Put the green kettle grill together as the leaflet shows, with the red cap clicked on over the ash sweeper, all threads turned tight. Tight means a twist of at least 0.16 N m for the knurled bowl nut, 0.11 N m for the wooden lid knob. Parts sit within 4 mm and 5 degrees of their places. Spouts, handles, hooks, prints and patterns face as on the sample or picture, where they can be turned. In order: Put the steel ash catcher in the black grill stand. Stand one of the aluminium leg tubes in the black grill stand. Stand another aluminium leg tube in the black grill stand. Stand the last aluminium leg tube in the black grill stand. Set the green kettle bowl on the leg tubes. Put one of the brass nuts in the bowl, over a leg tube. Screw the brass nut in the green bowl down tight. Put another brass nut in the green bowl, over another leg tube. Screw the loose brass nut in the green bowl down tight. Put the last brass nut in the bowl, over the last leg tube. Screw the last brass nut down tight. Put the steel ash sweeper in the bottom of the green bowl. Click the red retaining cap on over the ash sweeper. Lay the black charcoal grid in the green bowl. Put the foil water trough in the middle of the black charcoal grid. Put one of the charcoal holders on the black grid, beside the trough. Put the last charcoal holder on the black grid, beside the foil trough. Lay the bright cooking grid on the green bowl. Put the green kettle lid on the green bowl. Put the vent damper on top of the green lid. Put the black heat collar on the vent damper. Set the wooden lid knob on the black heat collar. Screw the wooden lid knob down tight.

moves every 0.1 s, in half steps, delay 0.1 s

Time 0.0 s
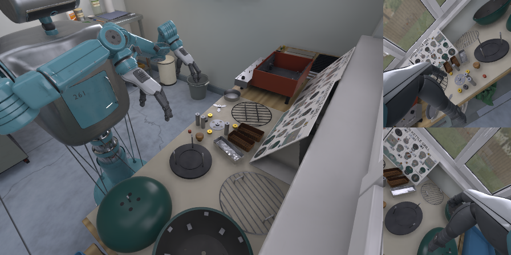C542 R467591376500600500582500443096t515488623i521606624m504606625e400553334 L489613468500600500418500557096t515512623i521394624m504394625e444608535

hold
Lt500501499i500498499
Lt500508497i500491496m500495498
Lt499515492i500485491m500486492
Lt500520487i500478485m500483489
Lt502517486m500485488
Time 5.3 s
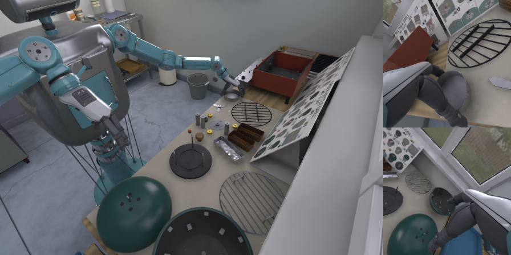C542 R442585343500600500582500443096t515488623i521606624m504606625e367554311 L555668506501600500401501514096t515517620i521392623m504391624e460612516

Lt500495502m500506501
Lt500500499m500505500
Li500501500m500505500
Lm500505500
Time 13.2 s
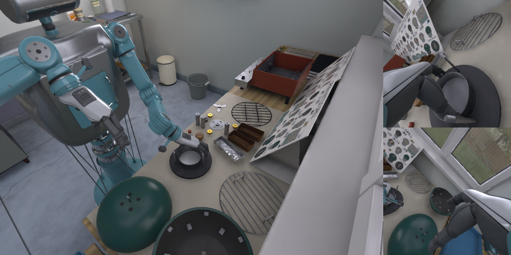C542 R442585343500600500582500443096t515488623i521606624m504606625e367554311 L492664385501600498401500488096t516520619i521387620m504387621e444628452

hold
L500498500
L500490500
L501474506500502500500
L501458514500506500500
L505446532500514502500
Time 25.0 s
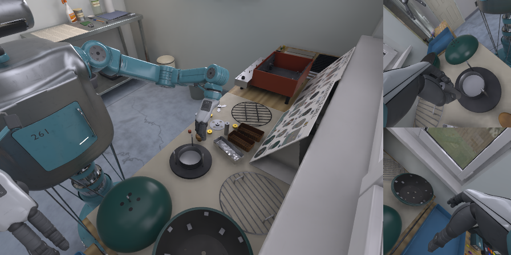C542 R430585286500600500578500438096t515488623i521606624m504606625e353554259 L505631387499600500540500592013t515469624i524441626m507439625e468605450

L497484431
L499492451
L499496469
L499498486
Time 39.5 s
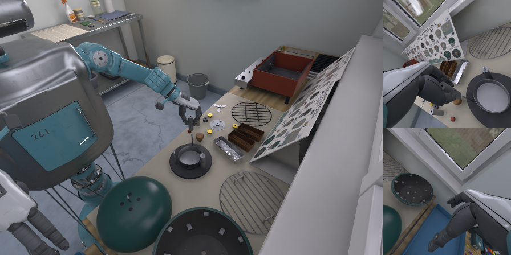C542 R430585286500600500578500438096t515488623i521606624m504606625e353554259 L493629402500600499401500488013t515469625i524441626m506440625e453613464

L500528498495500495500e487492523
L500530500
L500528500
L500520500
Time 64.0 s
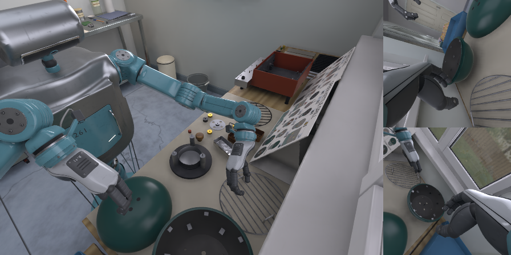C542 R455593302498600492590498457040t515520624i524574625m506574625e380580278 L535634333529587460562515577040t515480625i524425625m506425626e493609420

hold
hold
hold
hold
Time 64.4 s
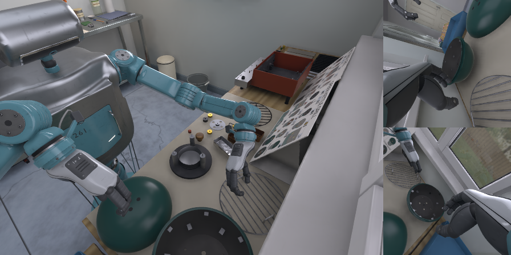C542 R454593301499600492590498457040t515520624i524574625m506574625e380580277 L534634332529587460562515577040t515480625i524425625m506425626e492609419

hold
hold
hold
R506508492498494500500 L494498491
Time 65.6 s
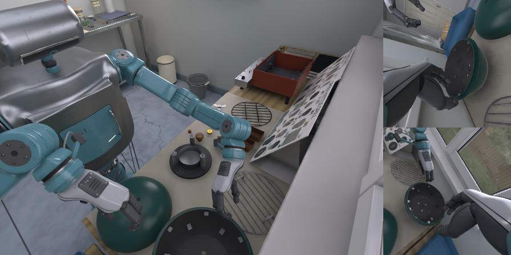C542 R459600294500599486596496473040t515520624i524574625m506574625e377584276 L521633314529587460562515577040t515480625i524425625m506425626e487609408

hold
hold
hold
Re505512503
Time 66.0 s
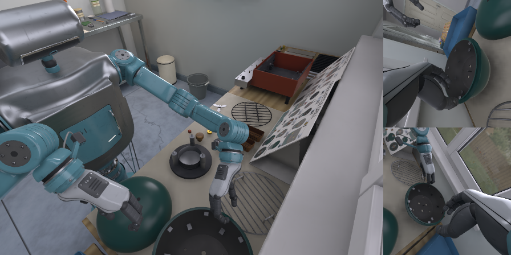C542 R459600294500599487596496473040t515520624i524574625m506574625e377584276 L520634313529587460562515577040t515480625i524425625m506425626e487609407

Re514530507
Re523544513
Re526548517
Re527546520 L500500500
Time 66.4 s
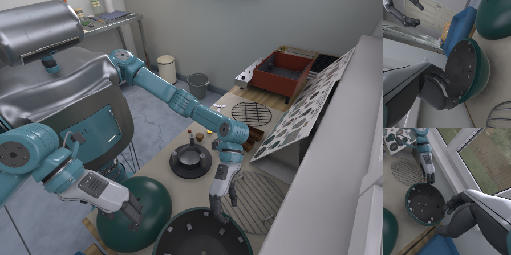C542 R459600294500599487596496474040t515520624i524574625m506574625e381592279 L520634313529587460562515577040t515480625i524425625m506425626e487609407

Re520534516
hold
hold
hold
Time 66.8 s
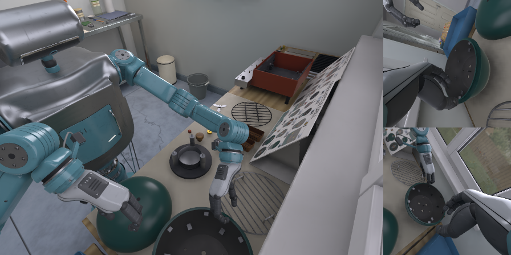C542 R459600294500599487596496473040t515520624i524574625m506574625e383596281 L520634313529587460562515577040t515480625i524425625m506425626e487609407

R500498500 L500498500
hold
R500498500e506504499 Le507508503
Re509508496 L500498500e511514502
Re513510495 Le513520501
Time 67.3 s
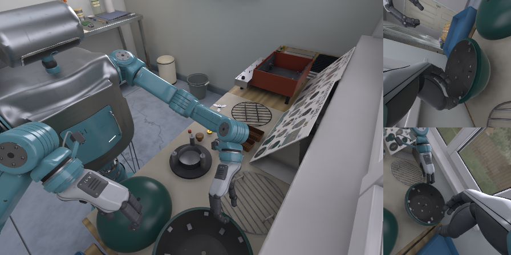C542 R459600294500599487596496473040t515520624i524574625m506574625e384597280 L520634313529587460562515577040t515480625i524425625m506425626e488610407

Re515510494 Le513520501
Re517512494 Le515524501
Re519514494 Le516528500
R500498500e521516493 L500498500e518532500
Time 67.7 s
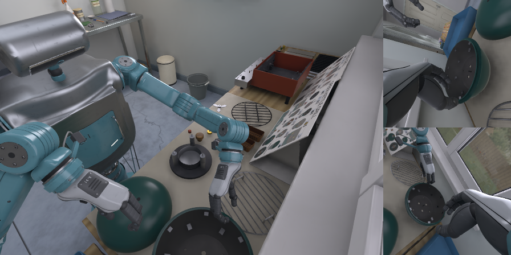C542 R459600294500599487596496474040t515520624i524574625m506574625e388600279 L520634313529587460562515577040t515480625i524425625m506425626e491615408

Re523516493 Le520532498
Re525516494 Le520532496
Re525514494 Le520532496
Re523514493 Le521532495
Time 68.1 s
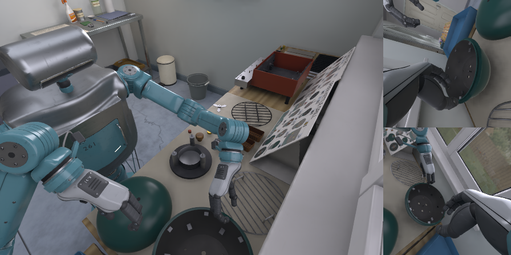C542 R459600294500599487596496473040t515520624i524574625m506574625e393603278 L520633313529587460562515577040t515480625i524425625m506425626e495622407

Re518508490 Le521532493
Re511502487 Le521530493
Re508498488 L500500500e521528491
Re506498488 Le519526492
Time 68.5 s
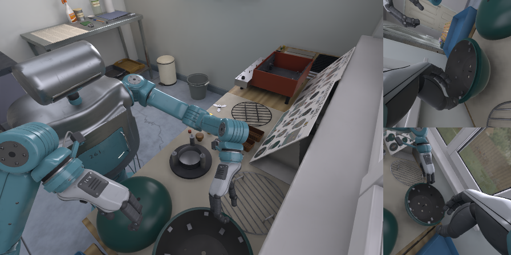C542 R459600294500599487596496474040t515520624i524574625m506574625e396604276 L520633313529587460562515577040t515480625i524425625m506425626e499627406

R500500500e504498489 Le517524492
Re502498491 L500500498e515520493
R500502500e503500493 L500502500e511518493
Re501502496 Le509514494
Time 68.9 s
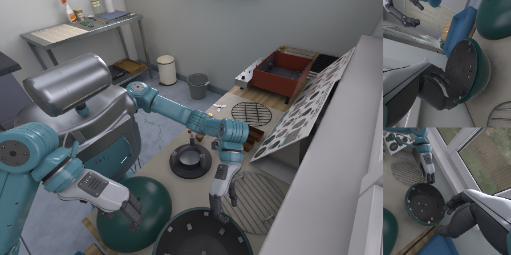C542 R459599294500599487596496473040t515520624i524574625m506574625e397603274 L520633313529587460562515577040t515480625i524425625m506425626e502632404

R500502500 L500502500
Re502502498 Le503506497
hold
hold
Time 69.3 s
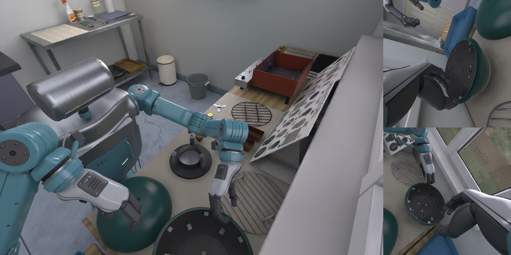C542 R458600295500599487596496473040t515520624i524574625m506574625e397603273 L520633313529587460562515577040t515480625i524425625m506425626e503634403

hold
hold
hold
hold
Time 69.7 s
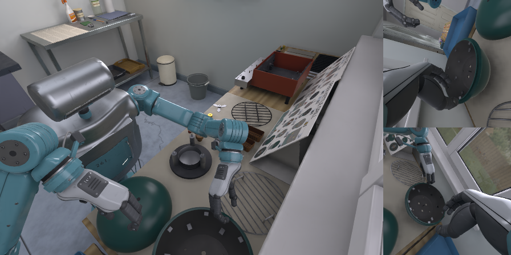C542 R459600295500599487596496473040t515520624i524574625m506574625e397604273 L520633313529587460562515577040t515480625i524425625m506425626e504634403

Le506492509
Le515480521
Le519468529
Le517464531
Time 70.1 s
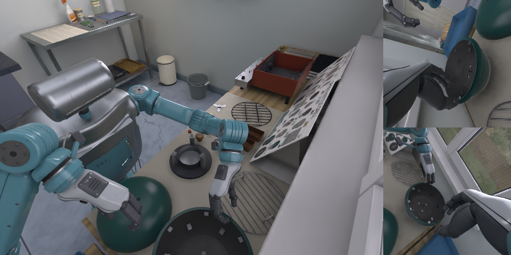C542 R459600294500599487596496473040t515520624i524574625m506574625e397604273 L520634313529587460562515577040t515480625i524425625m506425626e505632405

Le515462529
Le512462526
Le512460524
hold
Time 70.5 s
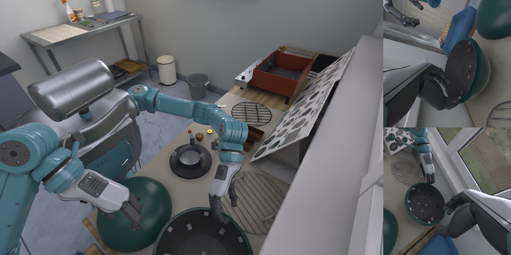C542 R459600294500599487596496473040t515520624i524574625m506574625e397604273 L520634313529587460562515577040t515480625i524425625m506425626e508625411

hold
Le500494502
hold
hold
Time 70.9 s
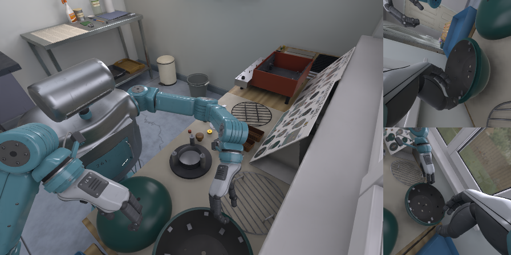C542 R459600294500599487596496473040t515520624i524574625m506574625e397604273 L520634313529587460562515577040t515480625i524425625m506425626e509621413

hold
R502508491498494500500 L495500503500496500500
R503514485496490499500e479504488 L487498507500488500500
R504518481496486499500e467502483 L480500511500480498500
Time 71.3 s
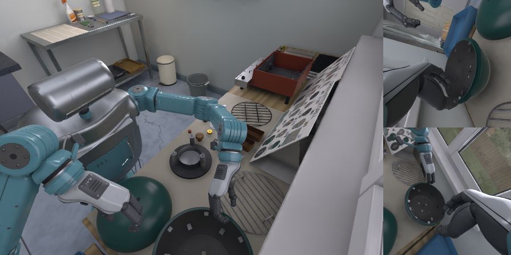C542 R459601293501599485597496477040t515520624i524574625m506574625e395605272 L519634313530587461559515579040t515480625i524425625m506425626e510621415

R502516481498486498500e465502483 L474500512500474498500
R501512485498490500500e473500488 L476502512500474500500
R501506494e482494494 L479502509500480500500
R502502498500498500500
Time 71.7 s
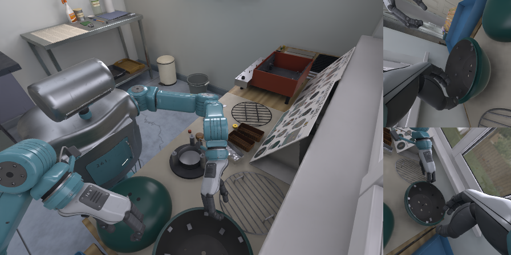C542 R459604290502599484599496484040t515520624i524574625m506574625e390604270 L515634316538587467545514588040t515480625i524425625m506425626e511620419

hold
L500500500500500502500
hold
hold
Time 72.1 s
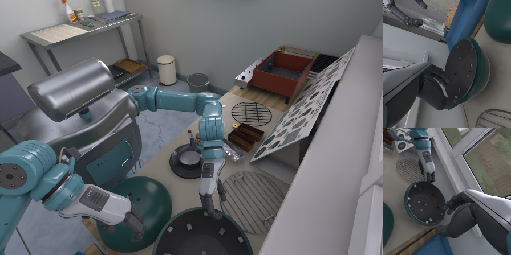C542 R460604290502599484599496485040t515520624i524574625m506574625e390604270 L514634316537587467543515589040t515480625i524425625m506425626e511620419

hold
hold
L500502498
hold
L500500498
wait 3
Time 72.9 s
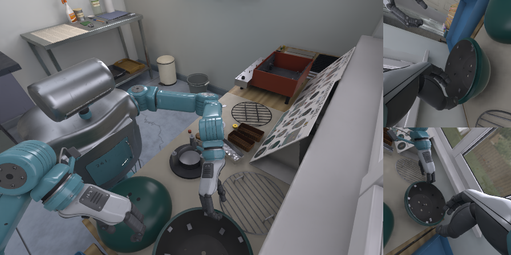C542 R459604290502599484599496485040t515520624i524574625m506574625e390604270 L514634316537587467543515589040t515480625i524425625m506425626e511620419

Re489488498
Re474476496
Re470468496
Re469464499
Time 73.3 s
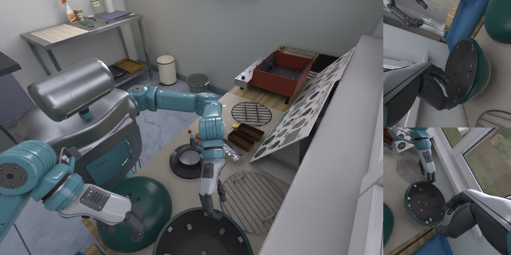C542 R459604290502599484599496485040t515520624i524574625m506574625e386600269 L514634316537587467543515589040t515480625i524425625m506425626e511620419

Re467460501
Re474468502 L500500500
hold
hold
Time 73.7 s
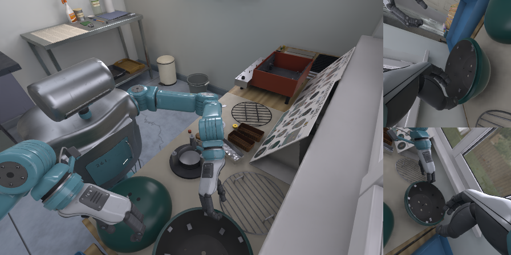C542 R459604290502599484599496484040t515520624i524574625m506574625e381594269 L514634316537587467543515589040t515480625i524425625m506425626e511620419

hold
hold
hold
hold
B500508500
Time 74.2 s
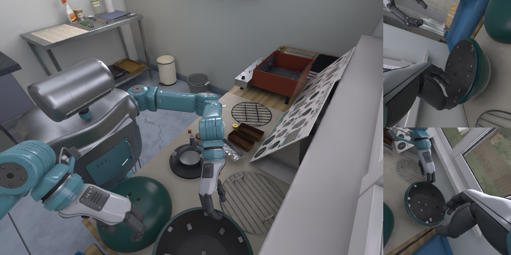C542 R459604290502599484599496485040t515520624i524574625m506574625e381594269 L514634316537587467543515589040t515480625i524425625m506425626e511620419

B500523500
B500539500
B500549500
B500554500
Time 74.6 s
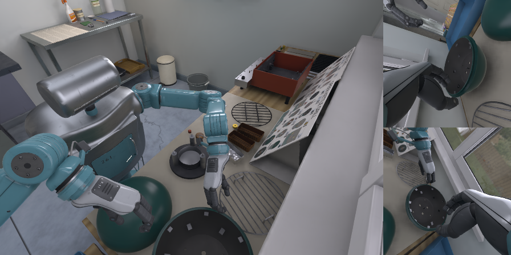C542 R465604297502599484599495485040t515520624i524574625m506574625e386594276 L519634323537587468543514589040t515480625i524425625m506425626e516620426

B501554500
B501548500
R500500500 B500537500
B500522500
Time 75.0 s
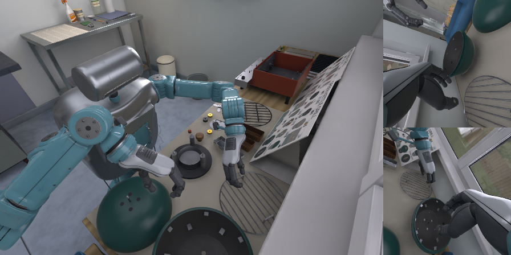C542 R480604315502599484599496485040t515520624i524574625m506574625e401594294 L534634341537587467543515589040t515480625i524425625m506425626e531620444

hold
hold
hold
hold
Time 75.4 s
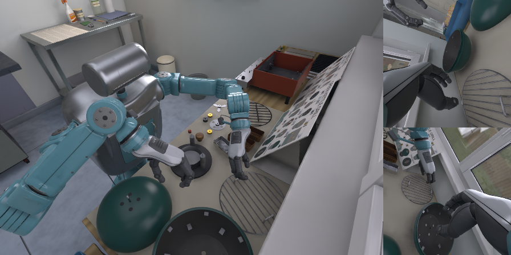C542 R483604319502599484599496484040t515520624i524574625m506574625e404594298 L537634345537587467543515589040t515480625i524425625m506425626e534620448

hold
hold
R499502494500498500500 L493498489500502500500
R500506490498496500500 L486498474500504500500
